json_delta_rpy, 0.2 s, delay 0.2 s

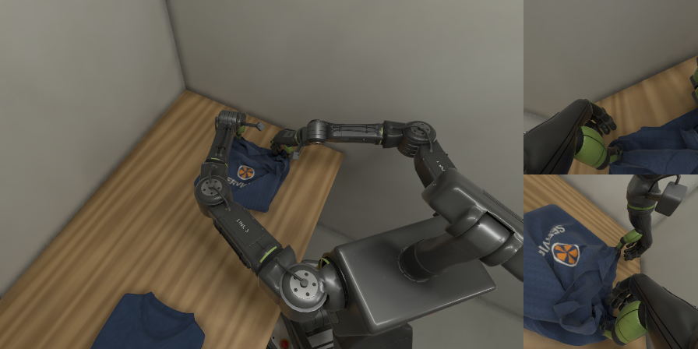R 558 60 61, 0 -1 -100, 78 63 0, 27, tips 15 26 124, 21 68 125, 4 68 125, -12 68 122, -28 70 109. L 692 188 60, 0 0 -100, -91 42 0, 25, tips 15 -27 125, 21 -67 126, 4 -67 125, -13 -68 122, -28 -70 109. Base. Camera -4 356 984, 46 -19 -87, -28 -96 5

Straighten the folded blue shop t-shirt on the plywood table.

{"right": {"position": {"x": -0.1, "y": -0.9, "z": 14.6}}, "left": {"position": {"x": 0.9, "y": -0.2, "z": 14.2}}}
